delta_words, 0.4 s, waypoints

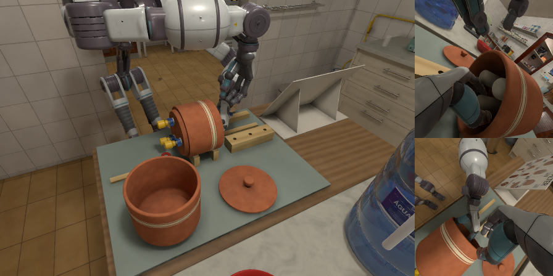R 80 406 719, -48 78 -41, 57 63 53, 35, tips 22 31 153, 30 85 154, 6 87 154. L -23 570 731, -86 37 -36, -44 -14 89, 41, tips 20 -28 153, 30 -88 154, 5 -90 154. Base. Camera 656, 1 64 77, 100 -2 0

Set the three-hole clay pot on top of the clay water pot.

R right 10 down 3 near 20 tipnear 2 ccw 22 tipleft 15 open 3t500498501i500502500m500500500 L left 1 near 1 tipaway 0 close 15t503473493i500517496m501510497 B500500500
